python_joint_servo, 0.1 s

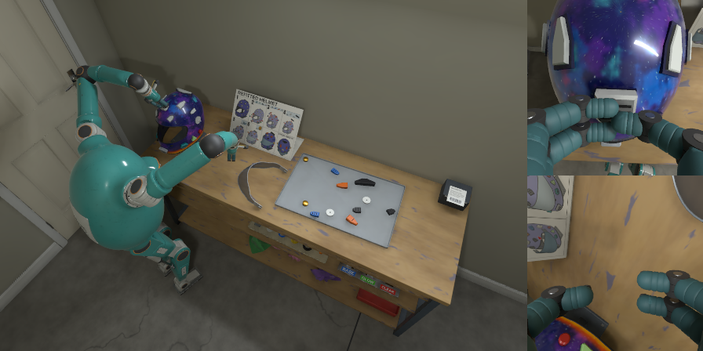R joints 126 54 -137 97 -29 19 -24, 555 -127 932, 26 43 -87, -68 -55 -48, 36, tips 0 -27 130, 12 26 131, -12 26 131. L joints 117 83 -76 128 -85 90 -3, 422 231 1126, 39 11 -91, 27 -96 1, 0, tips 0 6 126, 12 -6 128, -12 -6 128. Torso joints 468. Base. Camera -131 -1114 2211, 42 46 -79, 70 -72 -5
right.servo_j([2.207, 0.934, -2.384, 1.688, -0.498, 0.340, -0.424])
right.gripper.move(0.036)
right.move_thumb(0.000, -0.027, 0.130)
right.move_index(0.012, 0.026, 0.131)
right.move_middle(-0.012, 0.026, 0.131)
left.servo_j([2.048, 1.445, -1.323, 2.229, -1.476, 1.578, -0.059])
left.gripper.move(0.000)
left.move_thumb(0.000, 0.006, 0.126)
left.move_index(0.012, -0.006, 0.128)
left.move_middle(-0.012, -0.006, 0.128)
torso.move(0.468)
base.move(0.000, 0.000, 0.000)

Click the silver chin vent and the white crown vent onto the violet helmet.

right.servo_j([2.201, 0.932, -2.382, 1.685, -0.497, 0.341, -0.426])
right.move_thumb(0.000, -0.028, 0.130)
left.servo_j([2.066, 1.446, -1.308, 2.220, -1.446, 1.600, -0.066])
left.gripper.move(0.006)
left.move_thumb(0.000, 0.012, 0.130)
left.move_index(0.012, -0.011, 0.132)
left.move_middle(-0.012, -0.011, 0.131)
